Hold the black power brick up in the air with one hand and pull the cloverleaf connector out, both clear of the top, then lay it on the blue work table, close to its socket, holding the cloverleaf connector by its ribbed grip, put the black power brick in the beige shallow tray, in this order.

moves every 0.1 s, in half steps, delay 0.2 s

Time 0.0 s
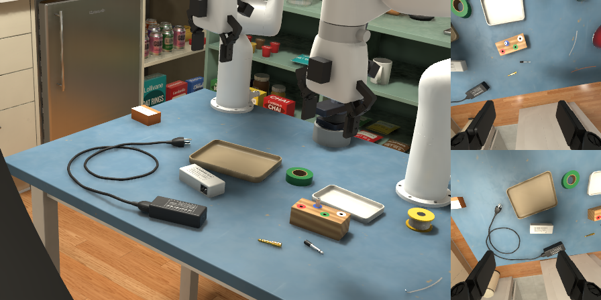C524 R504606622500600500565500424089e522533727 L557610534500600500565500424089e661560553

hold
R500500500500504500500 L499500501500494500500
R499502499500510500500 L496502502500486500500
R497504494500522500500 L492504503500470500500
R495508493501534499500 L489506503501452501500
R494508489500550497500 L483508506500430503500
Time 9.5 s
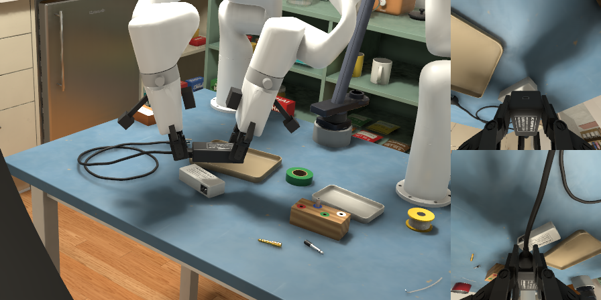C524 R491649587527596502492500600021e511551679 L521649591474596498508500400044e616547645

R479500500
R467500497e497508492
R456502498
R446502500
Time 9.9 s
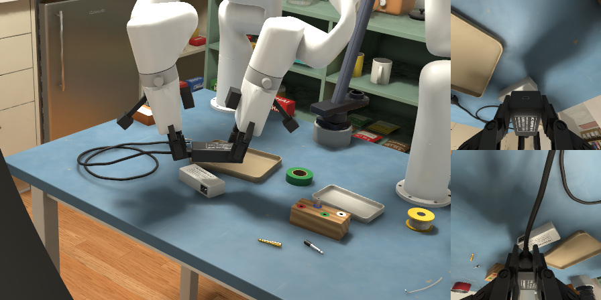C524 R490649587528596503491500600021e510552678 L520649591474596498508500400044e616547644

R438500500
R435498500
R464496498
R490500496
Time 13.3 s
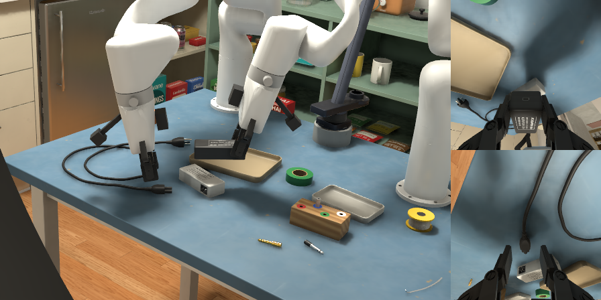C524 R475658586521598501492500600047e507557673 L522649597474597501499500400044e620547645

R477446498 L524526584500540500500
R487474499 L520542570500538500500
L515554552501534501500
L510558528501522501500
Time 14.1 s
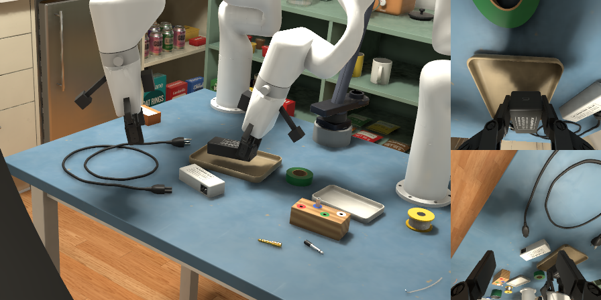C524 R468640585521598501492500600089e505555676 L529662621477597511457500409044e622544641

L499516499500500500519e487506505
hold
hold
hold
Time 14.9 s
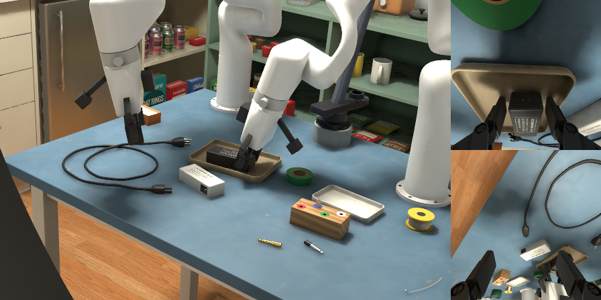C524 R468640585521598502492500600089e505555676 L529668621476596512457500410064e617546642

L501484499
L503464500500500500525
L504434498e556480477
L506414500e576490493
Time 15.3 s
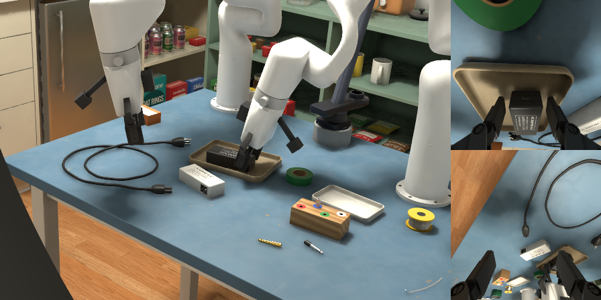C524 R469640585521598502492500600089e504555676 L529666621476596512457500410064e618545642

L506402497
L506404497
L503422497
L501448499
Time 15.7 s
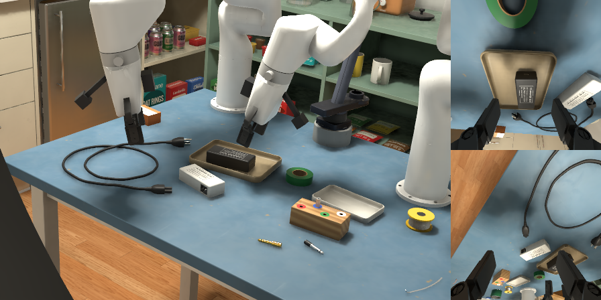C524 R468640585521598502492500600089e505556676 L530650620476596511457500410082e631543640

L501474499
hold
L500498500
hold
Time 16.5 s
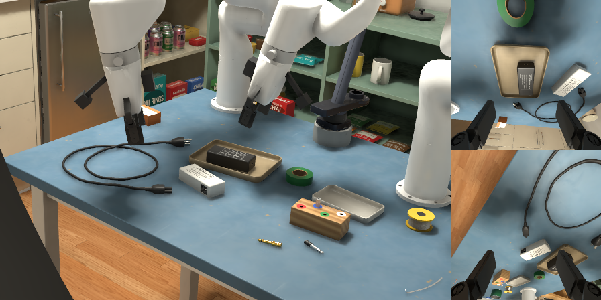C524 R469640585521598502492500600089e505555676 L530641620477597512457500410089e639546644

hold
hold
hold
hold
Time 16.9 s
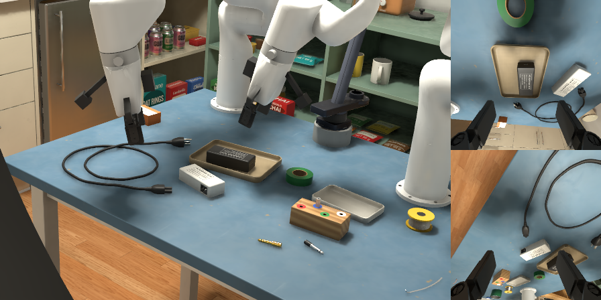C524 R469640585521598502492500600089e505555676 L530641620477597512457500410089e639546644

done
